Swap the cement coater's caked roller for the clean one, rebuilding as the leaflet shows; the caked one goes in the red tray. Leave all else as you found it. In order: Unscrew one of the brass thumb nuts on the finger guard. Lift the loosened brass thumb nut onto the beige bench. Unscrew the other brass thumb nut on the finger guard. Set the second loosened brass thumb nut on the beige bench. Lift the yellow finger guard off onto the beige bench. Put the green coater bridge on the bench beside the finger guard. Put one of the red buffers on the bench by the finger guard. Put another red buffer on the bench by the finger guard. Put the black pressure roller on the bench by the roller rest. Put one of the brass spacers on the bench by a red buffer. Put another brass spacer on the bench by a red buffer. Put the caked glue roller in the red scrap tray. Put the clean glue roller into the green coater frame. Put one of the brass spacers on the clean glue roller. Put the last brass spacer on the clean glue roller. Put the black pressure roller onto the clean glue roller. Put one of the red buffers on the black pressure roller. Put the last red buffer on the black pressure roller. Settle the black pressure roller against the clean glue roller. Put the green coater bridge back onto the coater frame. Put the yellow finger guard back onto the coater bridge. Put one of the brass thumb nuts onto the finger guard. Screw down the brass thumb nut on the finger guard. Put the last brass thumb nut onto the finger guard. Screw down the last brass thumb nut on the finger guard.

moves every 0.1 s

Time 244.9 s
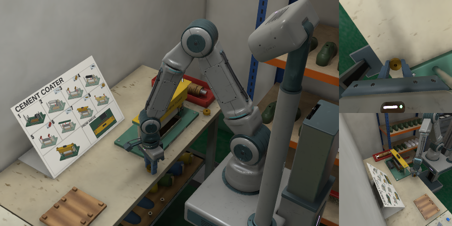C538 R478795546500600500445500584031e517657546

R500473500
R501459501
R500452501
R499448501500499499500
R499448503500497499500
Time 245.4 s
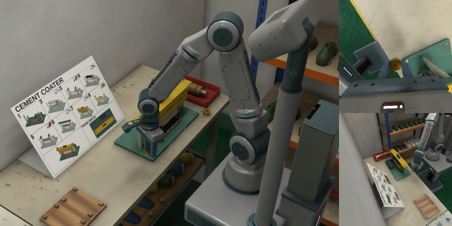C538 R477771546500600500444500583031e534648539

R496449508500493500500
R493451515500488500500
R490455523500483499500
R488460529500478499500
R486465534500475500500
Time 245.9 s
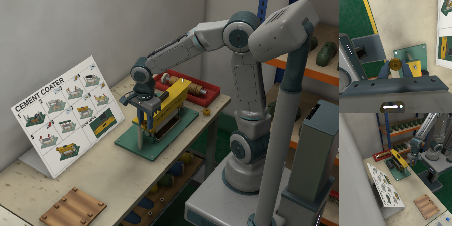C538 R473747557500600500423500563031e545644532

R485470535500474500500
R486477531500476500500
R489484526500480500500
R493492518501486500500
R495499512501491500500
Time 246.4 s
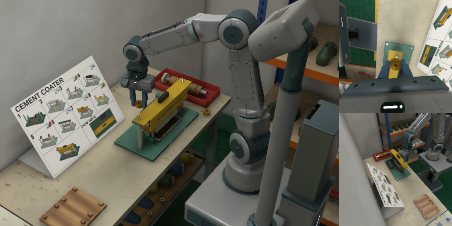C538 R468738571500600500405500532031e543646538

R497502506500495500500
hold
hold
hold
hold
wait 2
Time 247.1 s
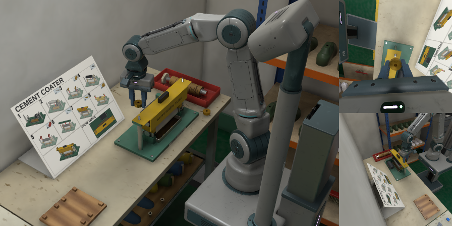C538 R467739572500600500405500530031e542646540

R500509499
R500519499
R500524499
R501522500e496504511
R501517500
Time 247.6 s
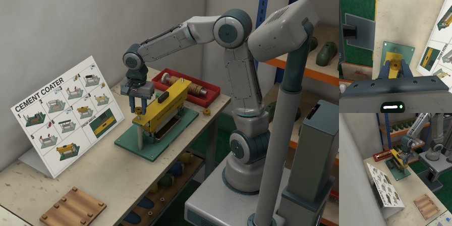C538 R467748571500600500405500530031e540648544

R500513500
R500510500
R500509500
hold
R500502499
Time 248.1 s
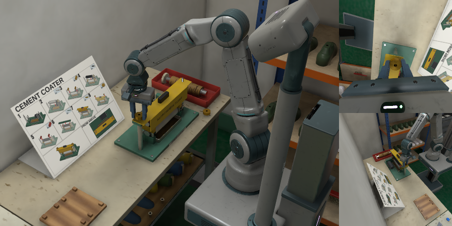C538 R467753572500600500405500530031e538649546

hold
hold
R500501500500522500500
R500501500500545500500
R500501500500556500500
